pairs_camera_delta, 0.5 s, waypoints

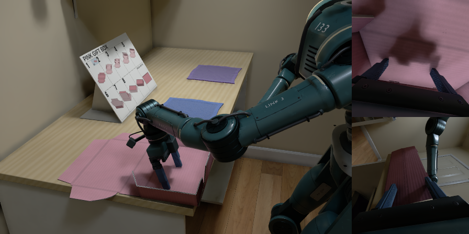R 152 65 1139, -67 28 -69, 8 -89 -45, 74. L -11 172 1070, 31 89 33, 30 -43 86, 110. Base. Camera 1441, -2 -90 -44

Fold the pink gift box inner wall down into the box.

R: position x=-14 y=-3 z=+3 rotation rx=-3.6 ry=+11.9 rz=-12.5 grip=-3 | L: position x=+2 y=+12 z=+3 rotation rx=-0.2 ry=+0.3 rz=+0.0 grip=+1 | base forward=+0 left=+0 turn_left=+0.0
